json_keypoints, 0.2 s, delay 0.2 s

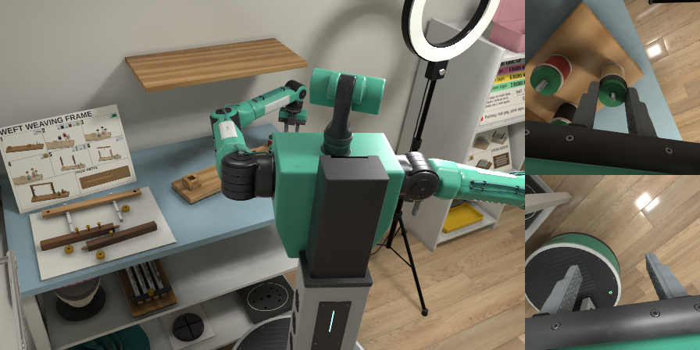R 336 -373 6, 0 0 -100, -16 -99 0, 76. L 717 8 97, 0 -1 -100, -27 -96 1, 31. Base. Camera -1032 308 1151, 81 -9 -58, -7 -100 5
{"right": {"points": [335.8, -372.9, 126.3, 344.1, -325.6, 6.3, 328.4, -420.2, 6.3]}, "left": {"points": [716.7, 8.4, 216.9, 709.6, -16.9, 97.1, 723.4, 32.0, 96.7]}, "base": [0.0, 0.0, 0.000]}

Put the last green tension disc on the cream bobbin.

{"right": {"points": [335.9, -372.9, 126.1, 344.1, -325.6, 6.1, 328.4, -420.3, 6.1]}, "left": {"points": [717.0, 5.7, 214.4, 714.1, -4.7, 94.4, 719.5, 14.6, 94.3]}}
